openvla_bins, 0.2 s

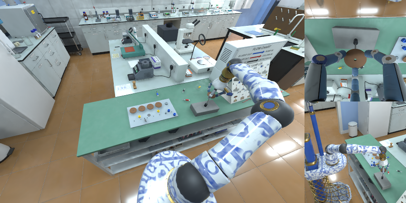R 426 -51 795, -4 55 83, -97 -22 10, 51, tips 0 -34 146, 30 17 146, -29 16 146. Base. Camera 732, 0 -67 -74

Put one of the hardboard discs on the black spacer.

128 130 132 128 129 127 64 128 128 128 128 128 128 128 128 128 128 128 128
